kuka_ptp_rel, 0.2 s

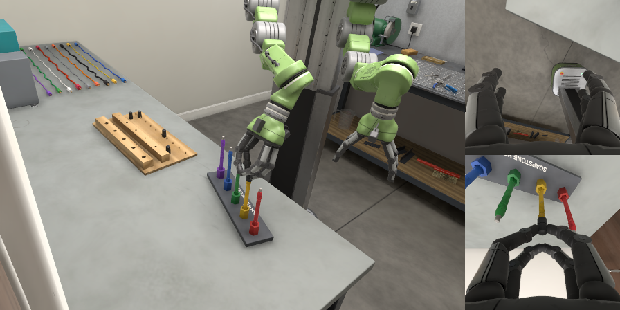R joints -38 52 3 38 128 90 120, 678 132 177, 48 -14 -86, 29 96 0, 7, tips 18 -11 145, 18 12 146, -18 4 145, -18 -5 145. L joints 26 -16 70 57 122 145 -174, 451 377 178, 0 0 -100, 0 -100 0, 126, tips 18 74 147, 18 -74 147, -18 -74 147, -18 74 147. Torso joints 846. Base. Camera 1311 424 670, -74 -39 -54, -51 86 8

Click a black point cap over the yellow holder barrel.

R: PTP_REL {A1 -0.02, A2 0.99, A3 -1.11, A4 -1.29, A5 0.48, A6 -1.58, A7 1.25}
R: GRIP(0.0)
L: PTP_REL {A1 -0.03, A2 0.27, A3 -0.17, A4 -0.18, A5 0.03, A6 -0.06, A7 0.07}
